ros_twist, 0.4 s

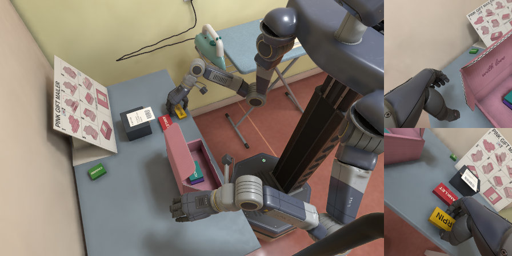R 416 -367 15, 0 -1 -100, 99 12 0, 36, tips 16 22 124, 21 73 125, 4 72 125, -13 71 122, -28 70 109. L 560 135 178, 13 -21 -97, -95 26 -18, 75, tips 14 -2 125, 21 -92 125, 4 -92 125, -13 -92 122, -27 -90 109. Base. Camera 629 385 954, -20 -55 -81, -92 38 -3

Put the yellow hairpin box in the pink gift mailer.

right_twist: {linear: {x: 0.000, y: 0.000, z: 0.076}, angular: {x: 0.00, y: 0.00, z: 0.00}}
right_gripper: {position: 0.021}
right_thumb: {thumb_x: 0.000, thumb_y: 0.000, thumb_z: 0.000}
right_index: {index_x: 0.000, index_y: 0.000, index_z: 0.000}
right_middle: {middle_x: 0.000, middle_y: 0.000, middle_z: 0.000}
right_ring: {ring_x: 0.000, ring_y: 0.000, ring_z: 0.000}
right_little: {little_x: 0.000, little_y: 0.000, little_z: 0.000}
left_twist: {linear: {x: 0.000, y: 0.000, z: 0.000}, angular: {x: 0.00, y: 0.00, z: 0.00}}
left_gripper: {position: 0.075}
left_thumb: {thumb_x: 0.000, thumb_y: 0.000, thumb_z: 0.000}
left_index: {index_x: 0.000, index_y: 0.000, index_z: 0.000}
left_middle: {middle_x: 0.000, middle_y: 0.000, middle_z: 0.000}
left_ring: {ring_x: 0.000, ring_y: 0.000, ring_z: 0.000}
left_little: {little_x: 0.000, little_y: 0.000, little_z: 0.000}
cmd_vel: {linear: {x: 0.000, y: 0.000}, angular: {z: 0.000}}
